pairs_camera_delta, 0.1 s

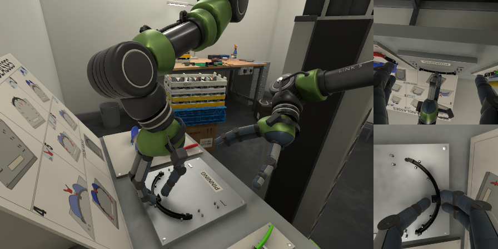R -57 132 382, -11 95 30, -83 7 -55, 16, tips 0 -17 145, 12 16 147, -12 17 147. L 119 82 451, -80 61 -2, 38 47 -80, 126, tips 0 75 145, 12 -74 147, -12 -74 147. Base. Camera 313, 4 -90 -43

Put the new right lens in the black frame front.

R: position x=+1 y=-7 z=-3 grip=+1 thumb thumb_x=+0 thumb_y=+0 thumb_z=+0 index index_x=+0 index_y=+0 index_z=+0 middle middle_x=+0 middle_y=+0 middle_z=+0 | L: position x=+0 y=+0 z=+0 rotation rx=-0.1 ry=+0.0 rz=+0.0 | base forward=+0 left=+0 turn_left=+0.0
